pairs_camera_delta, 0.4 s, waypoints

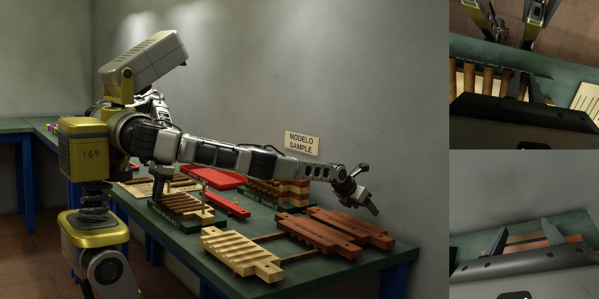R 462 193 1475, 62 58 53, 53 18 -83, 70. L -242 168 1596, -19 98 9, -53 -18 83, 17. Base. Camera 1400, 3 -98 -19

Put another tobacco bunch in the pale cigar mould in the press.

R: position x=-3 y=+30 z=+6 | L: position x=+1 y=-17 z=-3 rotation rx=+0.0 ry=+0.3 rz=+0.2 grip=+15 | base forward=+0 left=+0 turn_left=+0.0
